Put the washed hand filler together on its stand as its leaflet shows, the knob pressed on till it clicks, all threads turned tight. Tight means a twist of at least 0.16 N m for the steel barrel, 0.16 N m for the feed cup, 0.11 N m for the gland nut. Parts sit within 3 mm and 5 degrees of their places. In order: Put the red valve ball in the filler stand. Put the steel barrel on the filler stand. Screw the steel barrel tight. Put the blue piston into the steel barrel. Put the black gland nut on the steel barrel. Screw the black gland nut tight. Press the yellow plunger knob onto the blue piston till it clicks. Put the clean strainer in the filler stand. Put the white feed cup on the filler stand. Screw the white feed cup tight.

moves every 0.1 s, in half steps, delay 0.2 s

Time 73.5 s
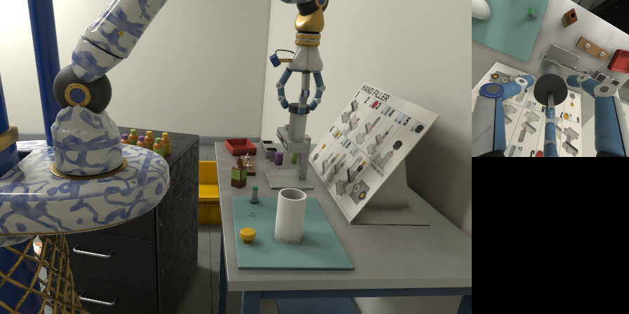C520 R545547485500600500472500596061t500461646i533519646m466519646e472467454

R500500500500384500500
R500500500500388500500t500502500i498499500m502499500
R500500500501408498500t500504500i496498500m504498500
R500500500501430498500
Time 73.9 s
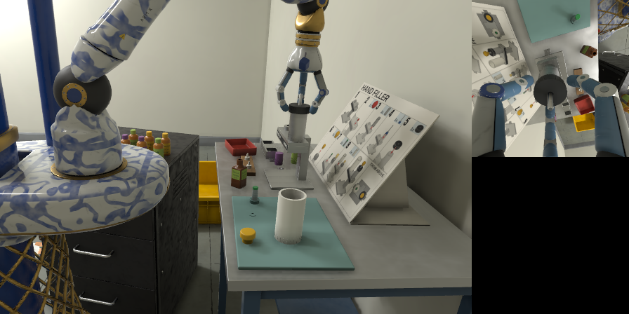C520 R545547485499600500413499550061t500461646i533519646m467519646e474468450

R500498500500462500500t500504500i496498500m504498500
R500500500500488500500t500504500i496498500m504498500
Rt500504500m504498500
Rt500501499m503499499
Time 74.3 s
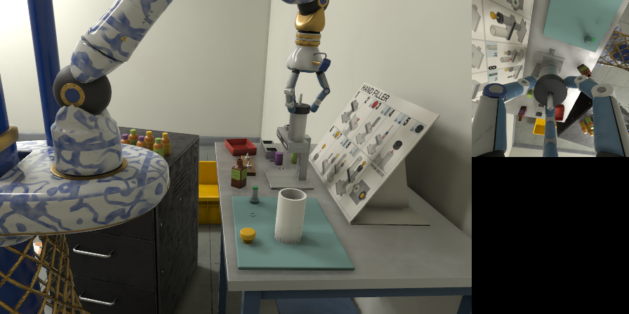C520 R545547486499600500402499518051t500467646i529517646m470517647e475468449

R500500500500506500500t500505498i492495497m508496497
R500500500500528500500t500509497i487492495m514493495
R500498500500554500500t500510497i487492495
R500498500500584500500m513492496
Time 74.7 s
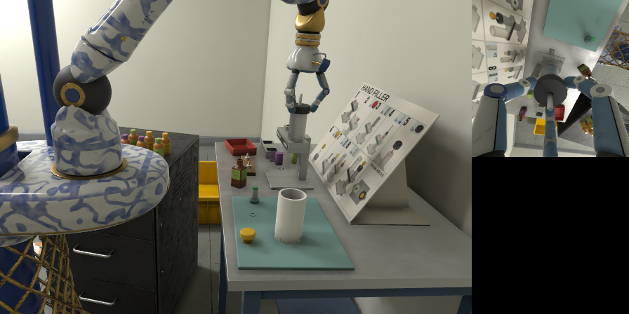C520 R545547486499600500404500528049t500468646i528516646m472516646e475468449

R500498500499606502500i487494496
R500498500499614502500
R500498500499616502500
R498498499499616502500
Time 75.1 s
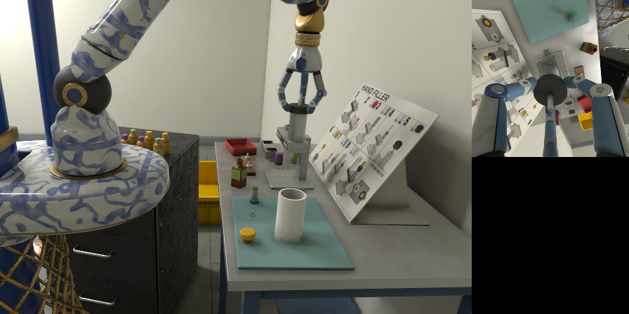C520 R545547486500600500448499585048t500468646i528516646m472516646e473467452

R500498500499616502500
R500498500500616500500
R500500500500616500500
R500500500499616502500
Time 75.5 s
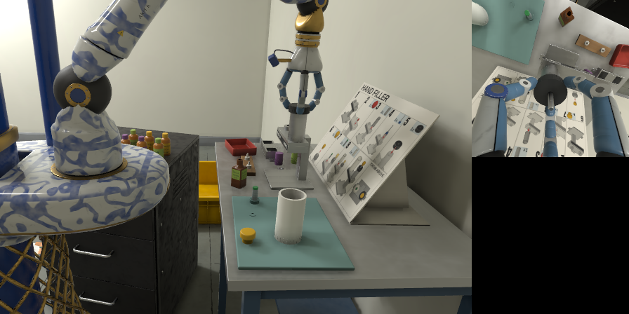C520 R545547486500600501534499594048t500468646i528516646m472516646e471466456

R500498500499616502500
R500498500499616502500i486495496m511492496
R500500500499616502500
R500500500500616500500
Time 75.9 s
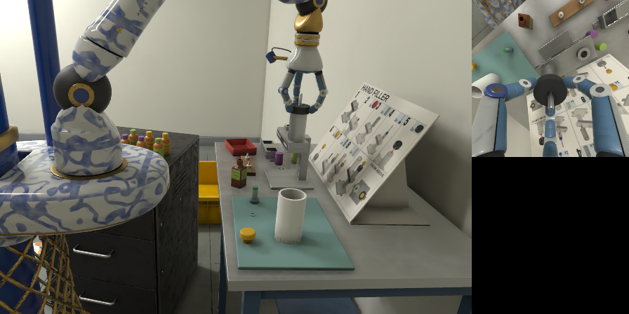C520 R545547486500600500594500533048t500468646i528516646m472516646e470466461

R500498500500616500500
R500498500499616502500
R500498500499616502500
R500498500500610500500
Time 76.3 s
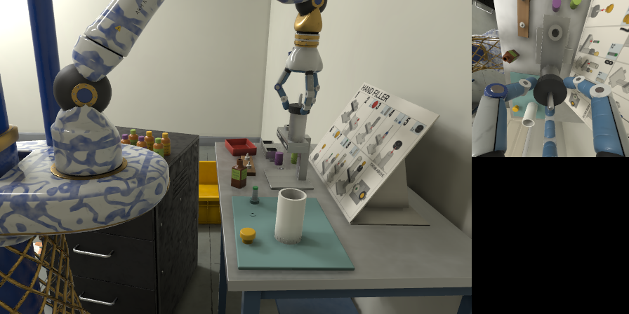C520 R545547486500600499585500447048t500468646i527516646m471515646e469467465

R500498500500600500500
R500498500500588500500
R500498500500576500500i488494495m513493495
R500498500500566500500
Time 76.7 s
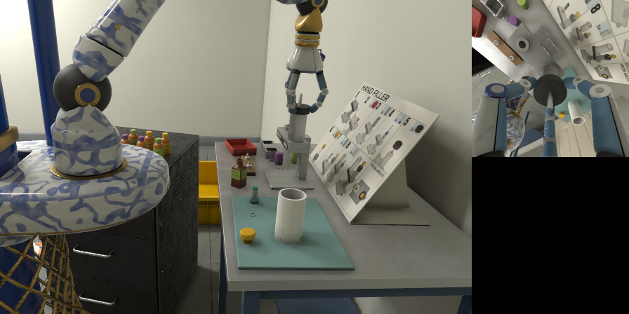C520 R545547485500600499517499401048t500468646i527516646m471516646e468467468

R500498500500558500500
R500498500500554500500
R500498500500552500500
R500498500500540500500i485496496m511490496
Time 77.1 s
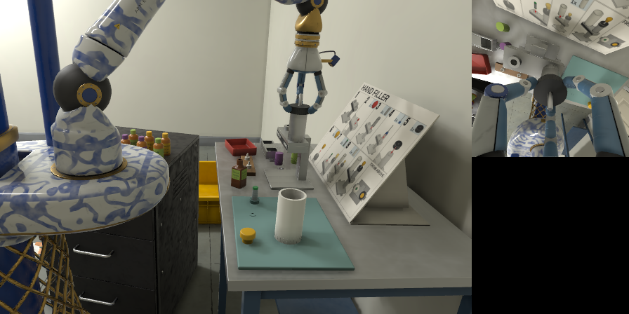C520 R545547486500600499473499404048t500468646i529514646m473518646e467468471

R500500500500486500500
Ri483500496m508486496
hold
hold
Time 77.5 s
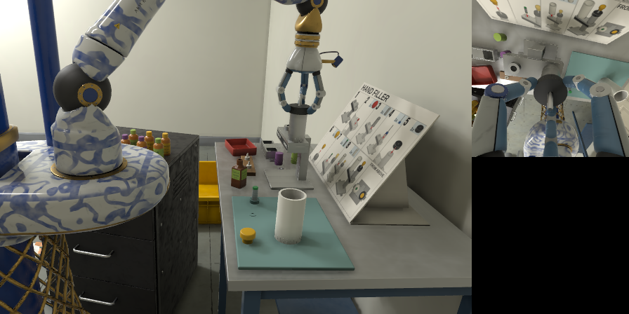C520 R545547485500600499475499403048t500468646i527516646m471516646e467468471

Rt500508498i486497495m512489495
Rt500505498i491498497m508493497
R497498501t500501500i498499500m502498500
R497496501t500499500i501500500m499500500
R500494500t500499500i501501500m499501500
R500488500500498500500t500498500i501502500m498501500
R498470499500490500500t500498500i501502500m498501500
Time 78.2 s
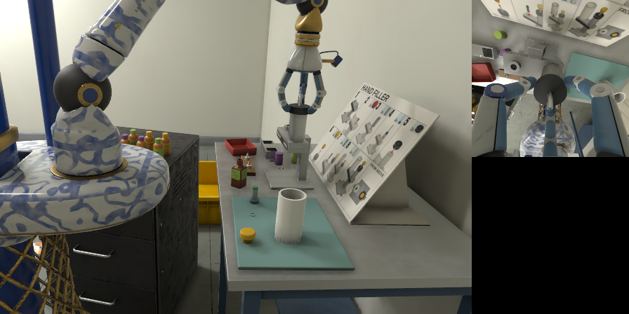C520 R545547486500600499475499403052t500467646i530516647m470517647e467468471

R497458498500482500500t500494500i505504500m495503500
R495458494500478500500i505503500
R484472484500476500500t500503501i496498500m504497500
R463494465500470500500t500504501i496497500m504497500
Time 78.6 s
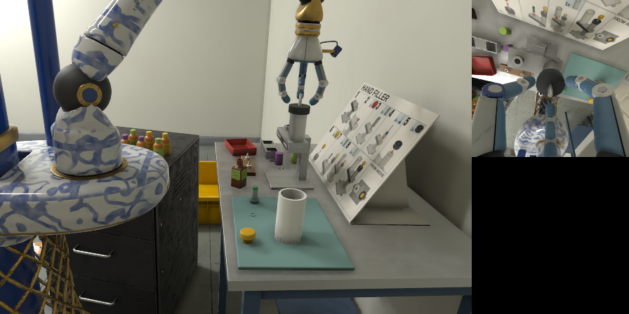C520 R544539485500600499486499401061t500462646i533519647m467520647e465466469

R443516445500462500500
R431532427500452500500t500501500
R426542416500446500500t500505498i494497498m506497498
R429550408500442500500t500503500i498499500m502499500
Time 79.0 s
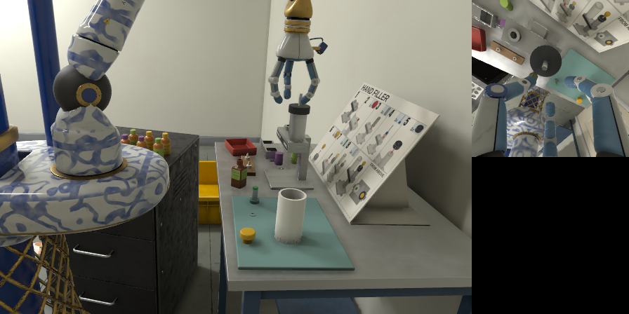C520 R533542474500600500516500401052t500466647i529517647m470517647e455459461

R437554404499442502500t500504499i495498499m505498499
R447558401499442502500t500499501i501501501m499501501
R457560400499442502500t500500501
R466564397500442500500t500499501i502501501
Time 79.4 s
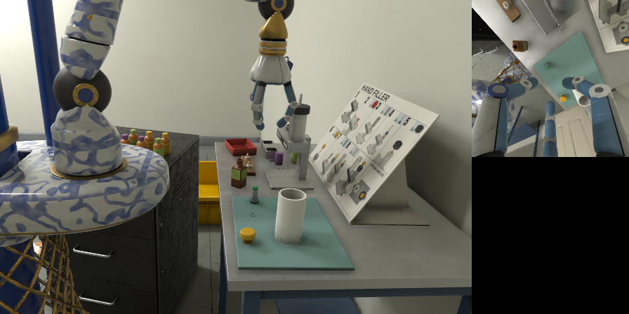C520 R519554453500600500557500418044t500469646i525515646m474515646e447454451

R474566395500442500500
R483568394498440499500
R487572399498442499500
R490572411498446499500
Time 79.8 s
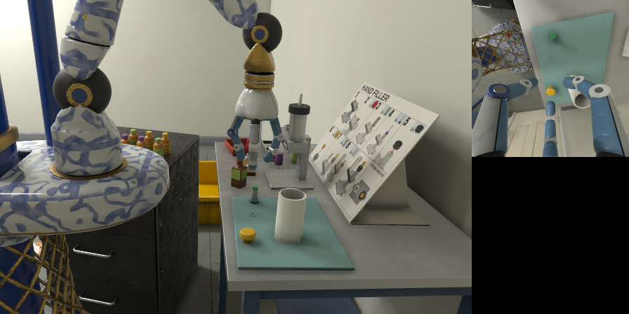C520 R512569430500600501587500451047t500469647i527516647m473516647e452456446

R495568429497454501500
R499552456498466499500
R501532481498478499500
R500516493
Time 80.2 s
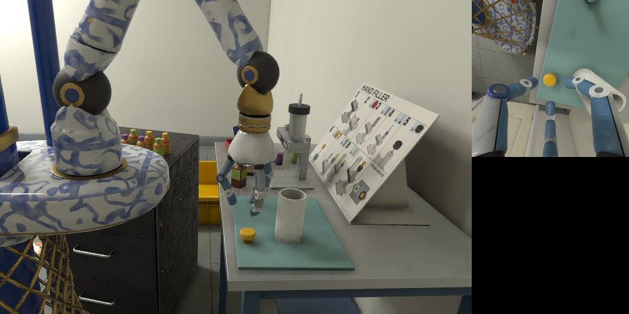C520 R511584414500600501599501483047t500468647i527516647m473516647e463461439

R499508497
R501502498
hold
hold
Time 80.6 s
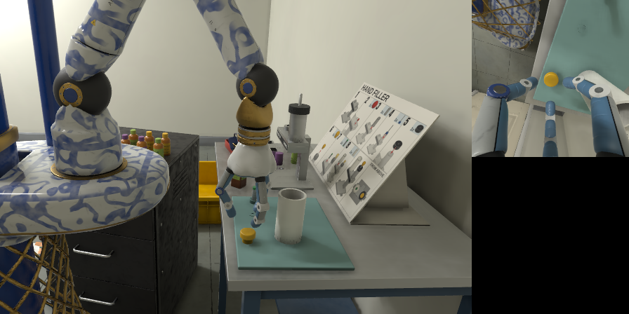C520 R511586413500600500599500487047t500468647i527516647m473516647e465462439

R503512499t500501500i499499500m501499500
R503526499
R503536499
R502540501t500504500i498499500m502499500
R500536500t500509500i493496500m507496500
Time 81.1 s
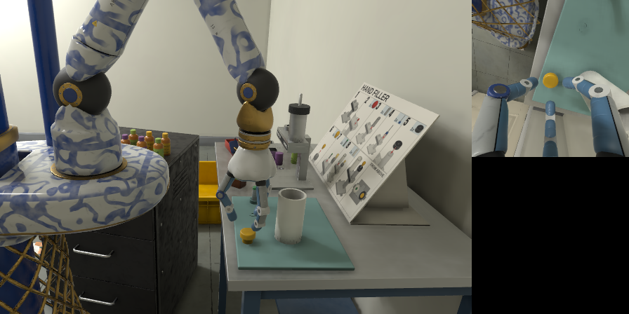C520 R511590413500600500599500487045t500469647i526515647m473515647e468464438

R498526499t500512500i489494500m510494500
R500512500t500504499i496498499m504498499
Rt500511495i486492494m513492494
R500500500t500517491i479487487m520488488
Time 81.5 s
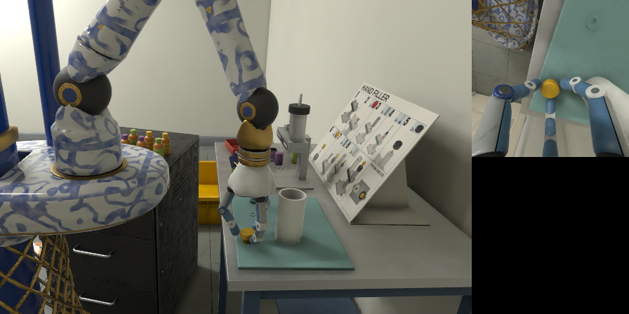C520 R511597413500600500599500487029t500479647i520512647m480511647e472467436

Rt500520490i476485485m524487486
Rt500516493i481488489m518490490
Rt500515493
Rm518490491
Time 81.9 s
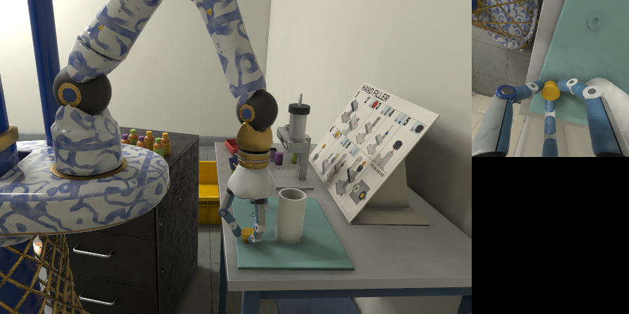C520 R511597413500600500599500487025t500480646i518511646m482510645e472467436

hold
hold
R502480504
R505458511
R511438527
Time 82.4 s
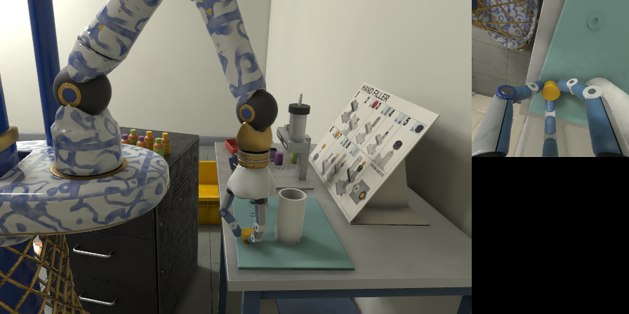C520 R511596413500600500599500487025t500480646i518511646m482510645e471466437

R520426545500500500500t500516492i480487488m520490489
R529418561t500518491i477485486m522488487
R534416571t500521490i475484484m525487485
R536416578t500522489i474483483m526486484
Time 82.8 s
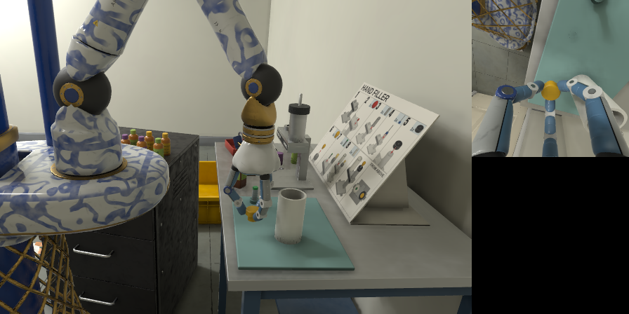C520 R515582421500600500599500487025t500480646i518511646m482510645e462460443

R537418581
R537420581t500521489i473483482
R539422582
R539424585
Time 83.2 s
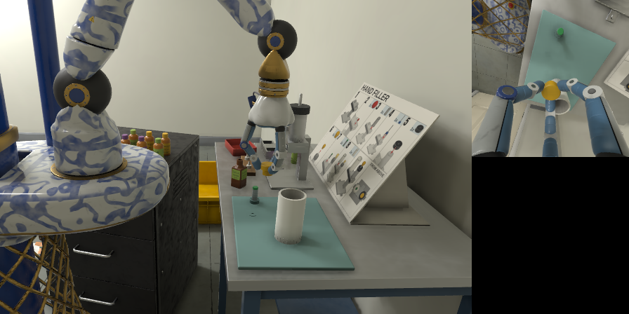C520 R524561440500600499599499487024t500481646i518510646m483510645e455457449

R540428587
R540428587
R540430587
R541432589502498501500
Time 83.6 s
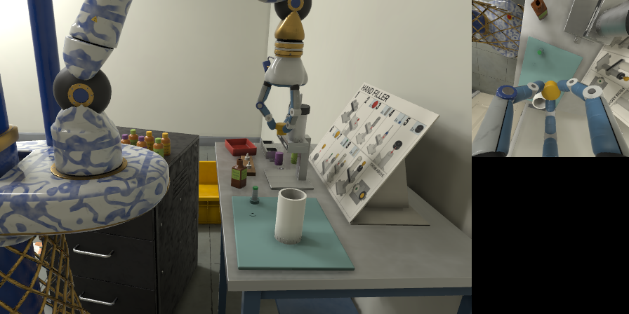C520 R531547456500600499599499487024t500481646i518510646m483510645e455457453

R541434589
R539444582
R534458571
R524478550
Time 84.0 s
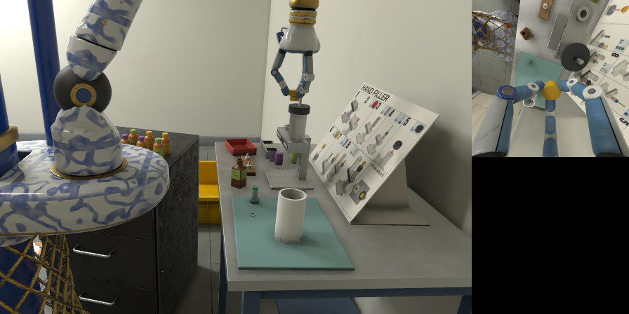C520 R540532475500600499599500487024t500481646i518510646m483510645e462462460

R516494530
R509500516t500519490i476484484m522487486
R504500508t500514493i481487489m517490490
R501500503
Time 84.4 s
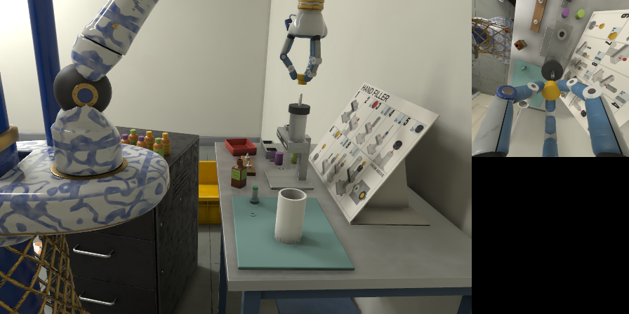C520 R545527485500600500599500487024t500481646i518510646m483510645e467465463

hold
Rt500515493
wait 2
R498516499504500501500
R497530498508500503500
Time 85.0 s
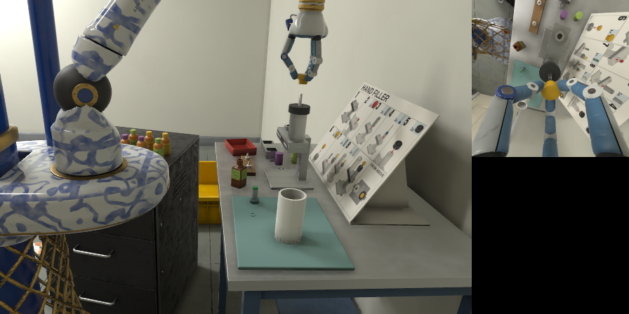C520 R545527485500600500599500487025t500480646i519510646m483510645e467465463

R498532499
R500528500
R500516500
hold
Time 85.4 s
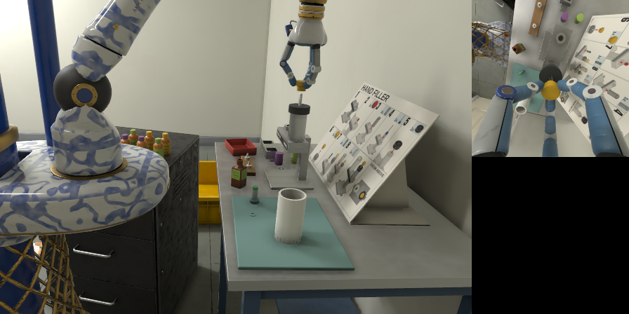C520 R545534485499600503599502487025t500480646i519510646m483510645e467465463

hold
R500500500
hold
R500504500
R498508499
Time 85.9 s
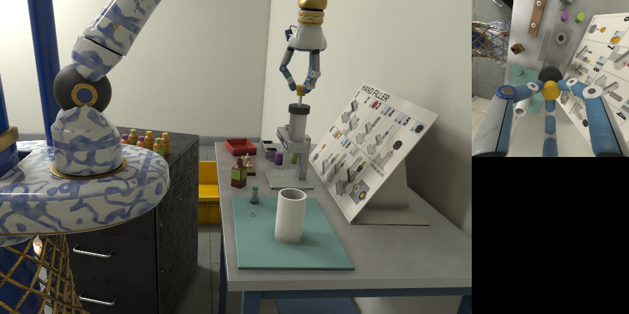C520 R545535485499600503599502487025t500480646i519510646m483510645e467465463

R498512499
R500512500
R500514500t500516492i480486488m518489490
R500516500t500519491i477485486m521488488
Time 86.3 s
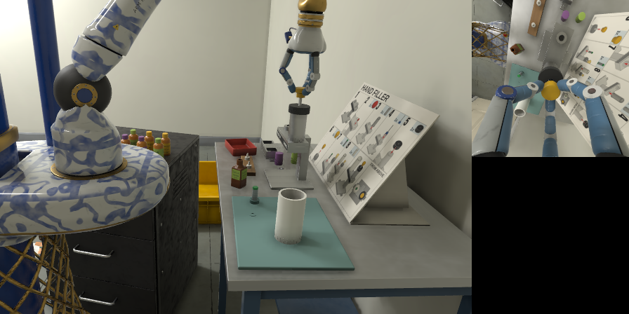C520 R545536485499600503599501487024t500480646i519510646m483510645e467465463

R502518501t501521489i474484483m523486486
R502520501t501522489i473483482m524486485
R500520500i473485483m525485484
hold
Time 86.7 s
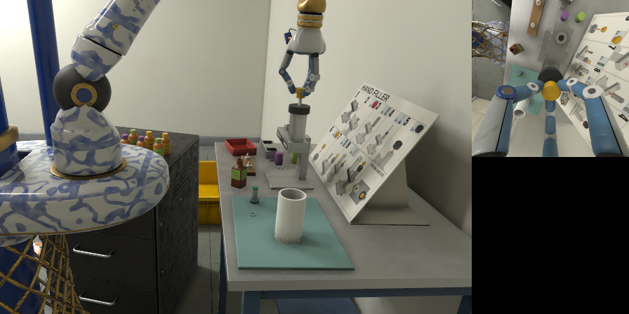C520 R545537485499600503599501487024t500480645i519510645m483510645e468465463

hold
R500512500t500511495i485492493m514492493
R500506500t500499500i500499500m501500500
R502506501i501500500m499500500
Rt500498500i501500500m499500500
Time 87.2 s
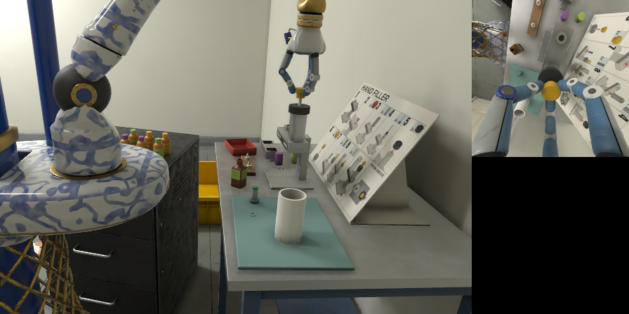C520 R545536485499600503599501487025t500480646i519511646m483510645e467465463

R500502500t500498500i501501500m499501500
R500496500t500498500i502501500m498501500
R500480500t500493500i505503500m494504500
R498464499498500499500i505503500m493504501
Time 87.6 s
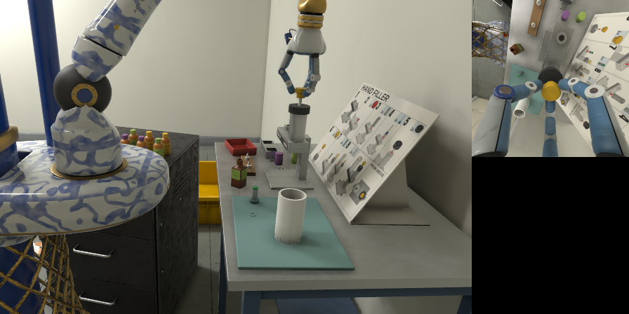C520 R545536485499600503599502487030t500477646i521512646m481511645e467465463

R491454492t500495501m495503502
R482452480498500499500t500502501i498500501m500500502
R462474460497500501500i497499501m503498501
R446504444497500501500t500505500m505497500
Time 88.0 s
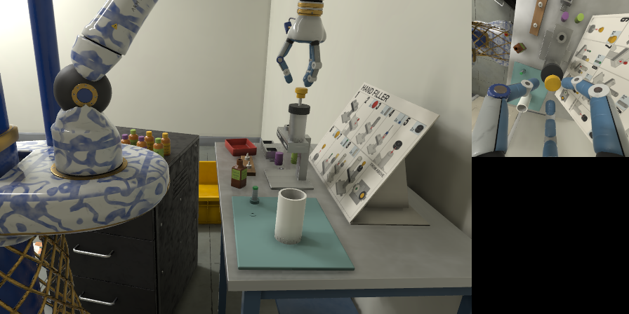C520 R542527482500600502599500487041t500472647i525514646m475514647e464463461

R439534437498500499500t500504500i495497500m505497500
R437558436497500501500t500506498i492496497m508496497
R443576442497500501500t500502500i498499500m502499500
R450588449i499500500
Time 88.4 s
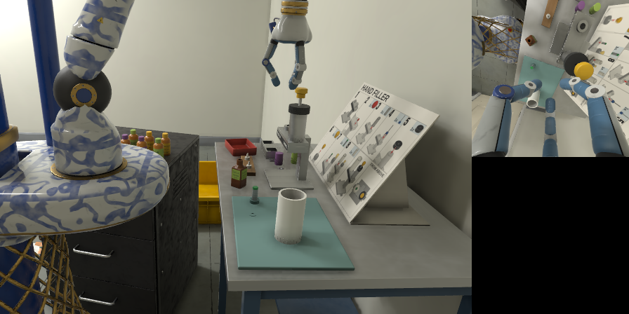C520 R530534470500600501599500487030t500477646i520512646m481511647e452456455

R459598457
R468604466
R475608473
R480608479
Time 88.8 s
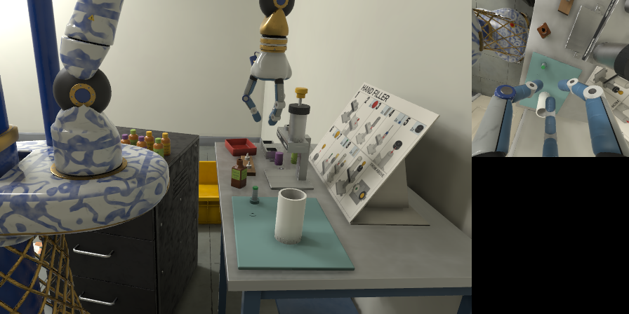C520 R520556461500600500599500488028t500478646i519512646m481511647e449455452

R487600487e544518518
R493586493
R495560497
R498536499
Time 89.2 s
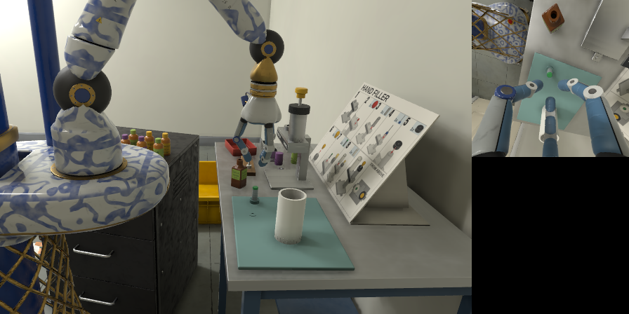C520 R517578457500600500599500488028t500478646i519512646m481511647e459459455

R500518500
R500508500
R500502500500502500500
R500500500
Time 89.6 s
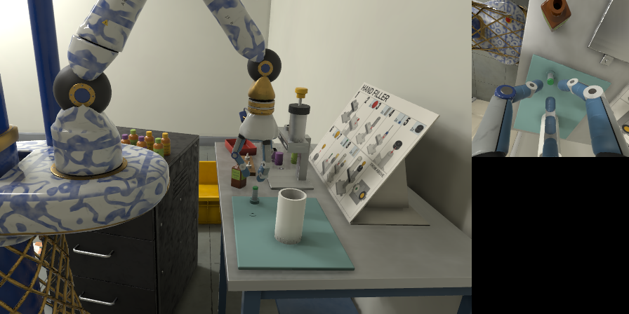C520 R517583457500600500599500488028t500478646i519512646m481511647e462461456

hold
hold
R502510497t500502499i498498499m503498499
R502524497498500499500t500505498i494496497m507496497
R502534497t500501500i499499500m502499499
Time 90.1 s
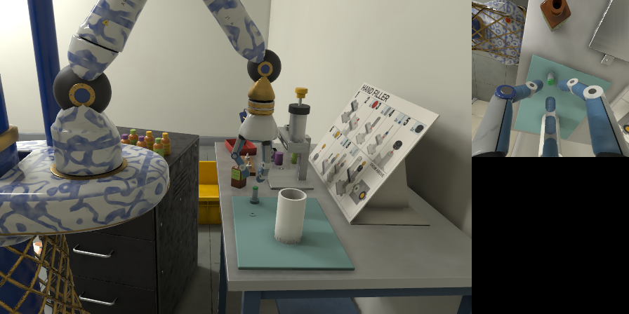C520 R517583457500600500599500487028t500478646i519512646m481511647e463461456

R501536498t500503499i496498499m504497498
R498530499t500502502i499500502m501499502
R500522500t500503501i498499501
R500512500t500503501i498499501m501499501
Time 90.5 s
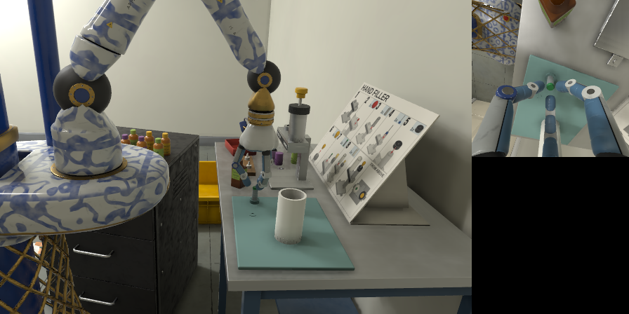C520 R518591457500600499599500487019t500482646i515509645m486508645e468464457

Rt500505500i497498500m504498500
Rt500505500i496497500m505497500
Rt500505500i496497500
Rt500501500i499499500m501500500
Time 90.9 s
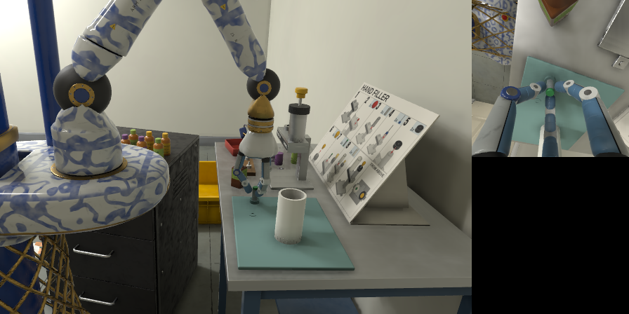C520 R518593457500600500599500487013t500486647i513508646m488507647e469465457

Rt500504498i495497497m505497497
Rt500508496i490494494m510494494
Rt500510494i488493492m512493492
hold
